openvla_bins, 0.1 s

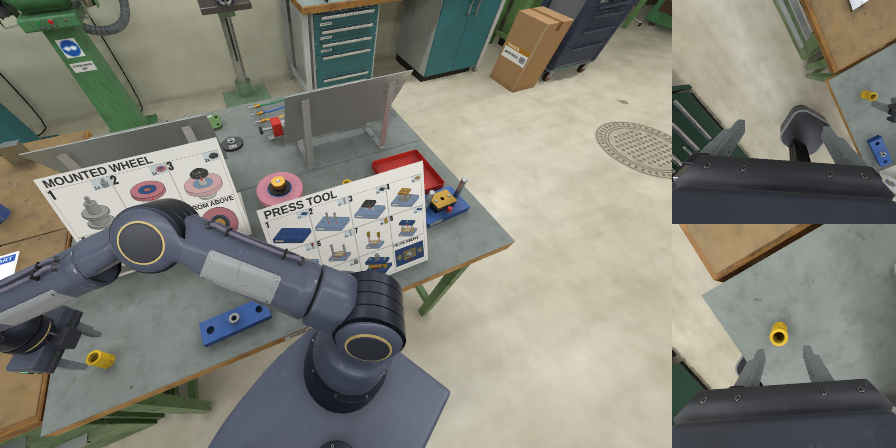R -536 269 596, 1 58 82, -3 -82 58, 54. L -601 408 215, -1 58 82, 23 -79 56, 110. Base. Head -52 55. Camera 739, 0 -58 -82

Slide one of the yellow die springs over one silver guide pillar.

125 131 129 128 128 128 124 128 128 128 128 128 128 255 128 128 128 128 128
